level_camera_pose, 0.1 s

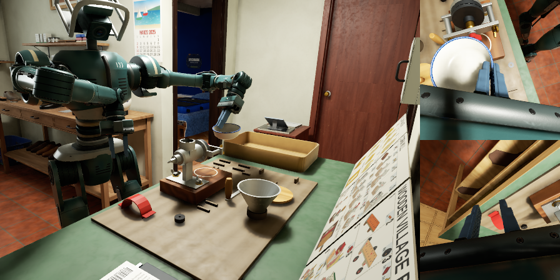R -310 324 941, 15 93 -33, 90 0 43, 33. L 45 237 1076, -43 80 -41, -48 18 86, 5. Base. Camera 450, 1 27 96, 100 -3 0
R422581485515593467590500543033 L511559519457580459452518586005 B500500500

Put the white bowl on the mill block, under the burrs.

L511571526444577468474520594000
